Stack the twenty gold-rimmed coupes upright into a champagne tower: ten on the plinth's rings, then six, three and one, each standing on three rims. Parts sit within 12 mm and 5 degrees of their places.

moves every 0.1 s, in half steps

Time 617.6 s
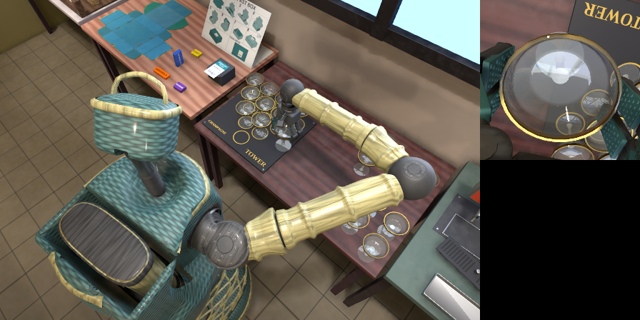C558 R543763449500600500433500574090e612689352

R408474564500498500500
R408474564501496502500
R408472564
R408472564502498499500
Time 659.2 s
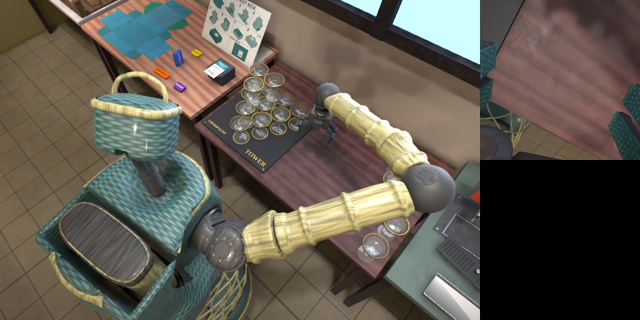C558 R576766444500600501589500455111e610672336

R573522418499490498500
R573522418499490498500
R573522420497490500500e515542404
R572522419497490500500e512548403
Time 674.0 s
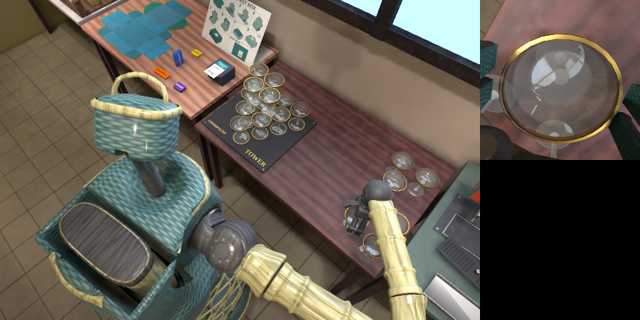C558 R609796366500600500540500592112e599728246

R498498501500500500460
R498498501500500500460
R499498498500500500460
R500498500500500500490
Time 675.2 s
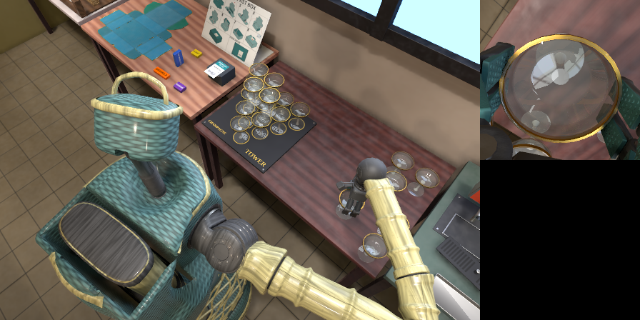C558 R599777378500600499531501595090e606716258

R436450578503480500500e534430585
R436454578501480502500e530430590
R436460581501480502500e526430595
R436460581501480502500e520430600
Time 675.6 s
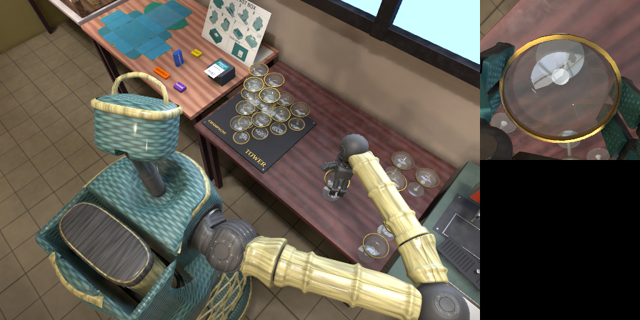C558 R586767394500600500517500599090e612700277

R433460580501482502500e515434604
R433462580500482500500
R436462581500480500500
R434462582501480502500
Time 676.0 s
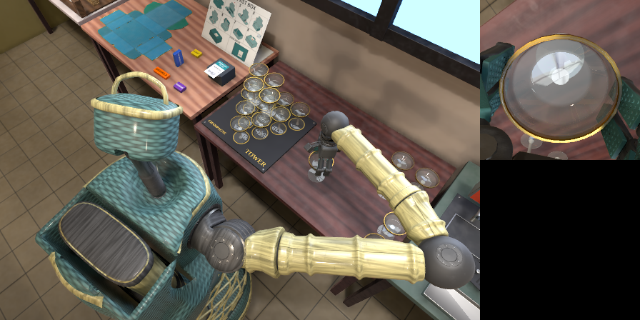C558 R573760409500600499505501600090e614685300

R434462582503480500500
R436462581503480500500
R434460582501480502500
R434462582501480502500e481462602
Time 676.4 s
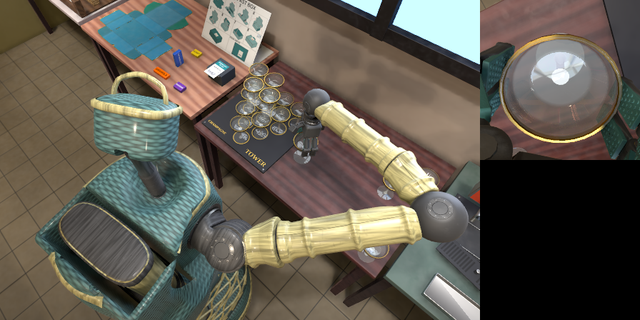C558 R558751428500600499488501599090e611673323

R434462582500480500500e478466601
R436462581500480500500
R436462581503480500500
R434462579503480500500
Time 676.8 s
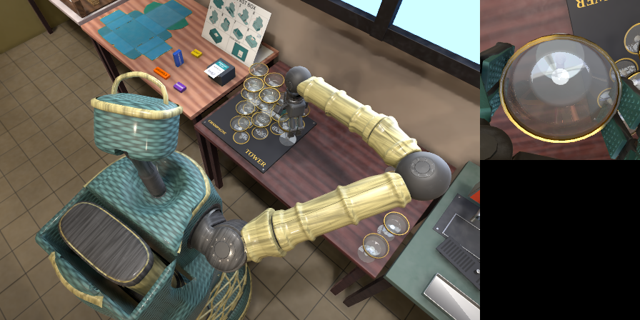C558 R544743445500600499473501596090e605666344

R434462579501482502500
R436462581501482502500
R436464581501480502500
R434462579502480499500
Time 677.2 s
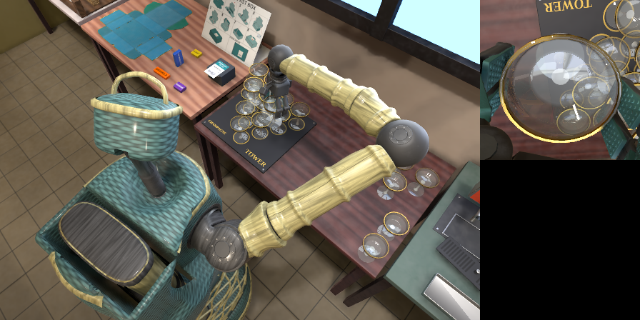C558 R531736460500600499462501592090e596661364

R434462579502480499500
R434464579502480499500
R438476577501482502500
R441492574501484502500
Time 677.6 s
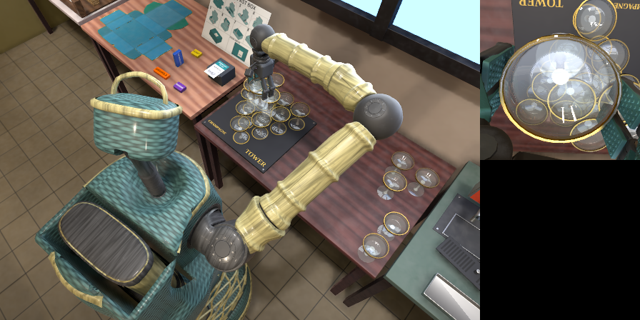C558 R515728479500600499447501585090e585658382

R450518563503484500500
R458544551502484499500
R472574536502484499500
R482594523501482502500
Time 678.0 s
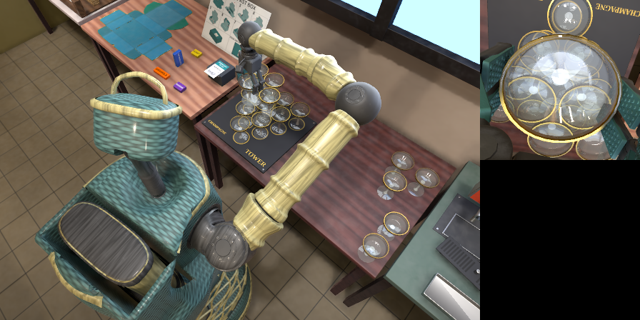C558 R506737491501600499437501578090e577663396

R491598512501482502500
R498586504501486502500
R500562500502492499500
R500540497502496499500
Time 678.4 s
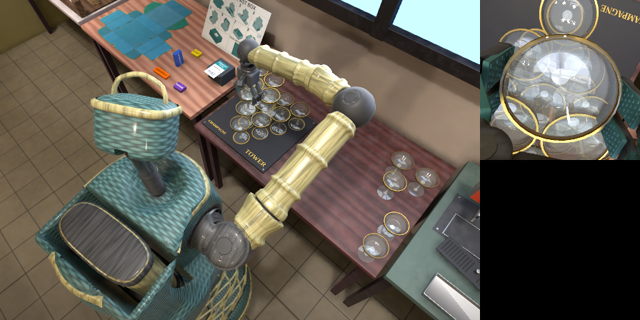C558 R505754493500600500430500571090e579672401

R499516498500498500500
R499504498
hold
hold
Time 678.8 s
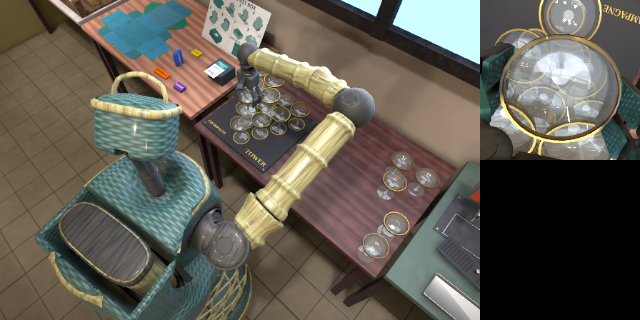C558 R505758493500600500429500570090e579674401

R502506499
R503514498
R502524496
R500526497
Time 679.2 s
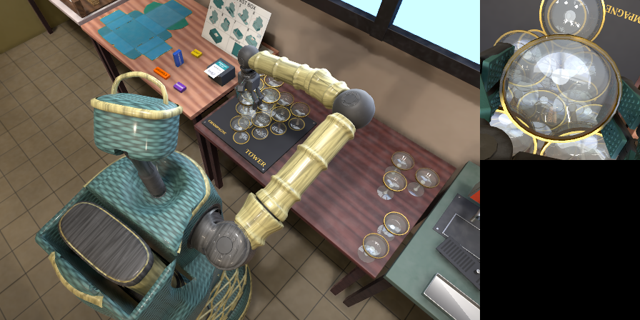C558 R505761492500600500429500570090e579675401

R500524500
R500520500
R500512500
R500506500500500500521
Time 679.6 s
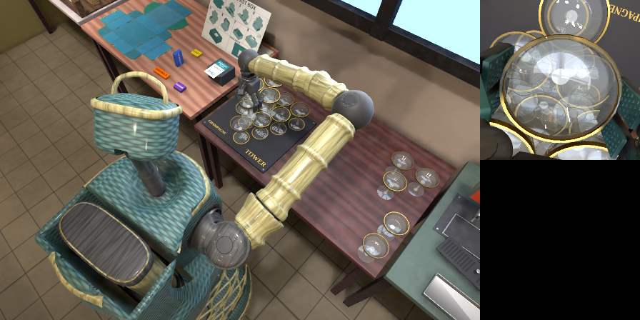C558 R505765492500600500429500570090e580677402

hold
hold
hold
hold
hold
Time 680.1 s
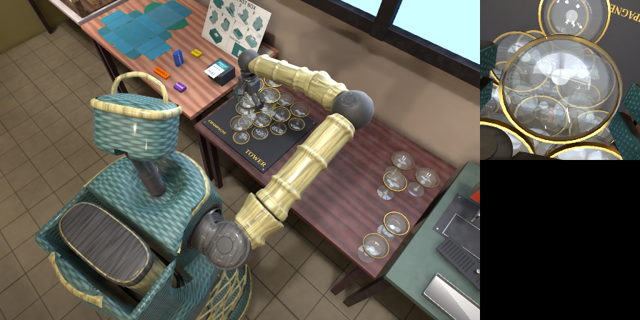C558 R505765492500600500429500570112e580677402

R497486500
R499470498
R506450495
R519440488
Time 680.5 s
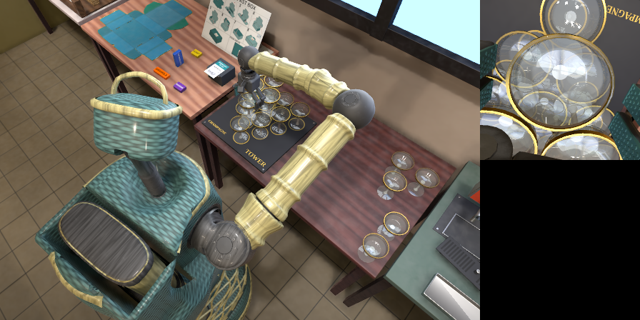C558 R505760492500600500429500570112e580675401

R542442476500502500500
R562458463500504500500
R580476453500506500500
R589492446500508500500
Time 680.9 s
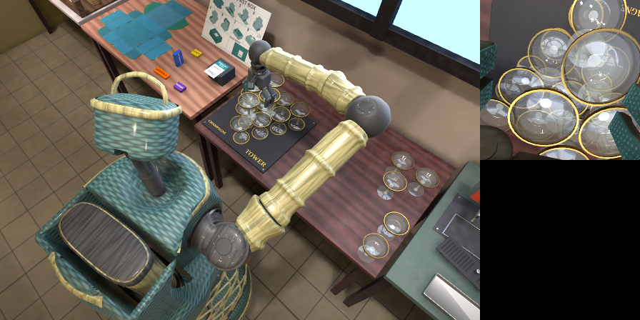C558 R516751486500600500430500572112e588670389

R594504445500508500500
R595510444497508500500
R594518445497508500500
R592520446500508500500
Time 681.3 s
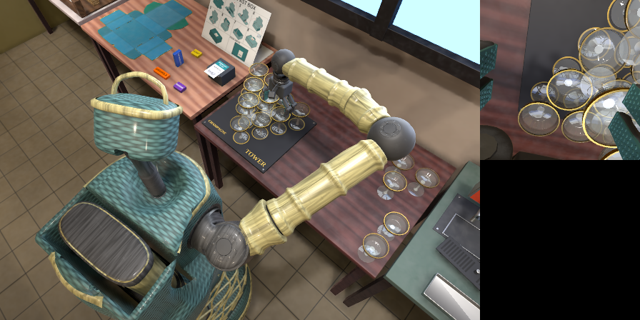C558 R536752474500600500435500576112e599673371

R594524445500508500500
R592522446499508498500
R590524447499506498500
R590524447499506498500
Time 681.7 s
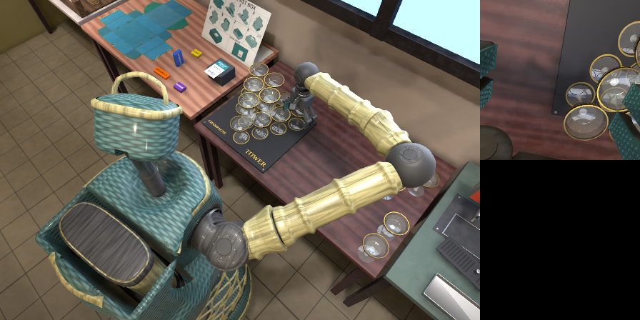C558 R558757461500600500439500579112e608678353

R592524446500508500500
R594524445500508500500
R592524446499508498500
R589524446499508498500
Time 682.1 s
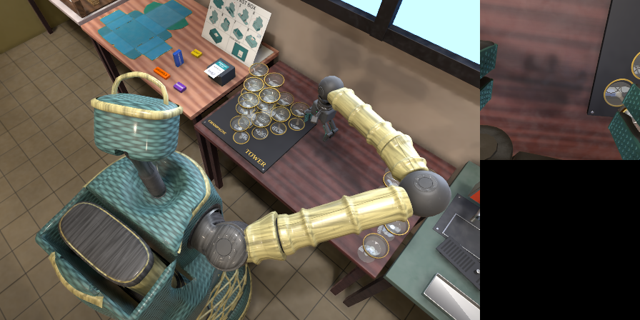C558 R579763449499600500444500583112e614683336

R589522446499508498500
R592522446499508498500
R592524446500508500500e511534432
R592524446500508500500e510536433
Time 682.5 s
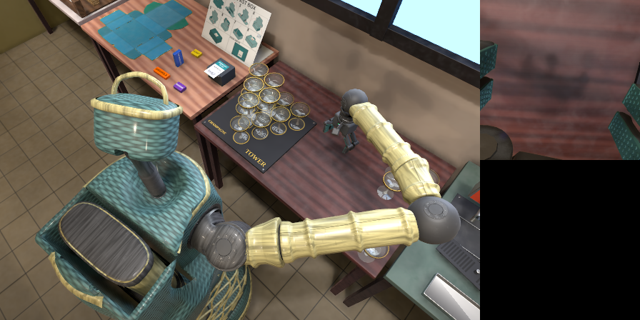C558 R596767440499600500448500586112e617689321

R592524443499508498500
R592522446499508498500
R590524447500508497500
R590524447500508497500
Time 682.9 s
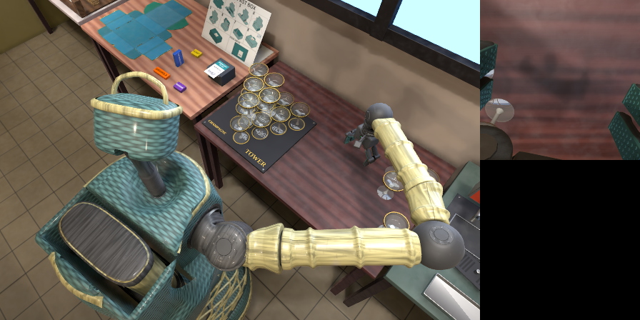C558 R616772428499600500453500588112e618695308

R591524444499506498500
R592524446500506500500
R590526447500508500500
R588526447499508498500
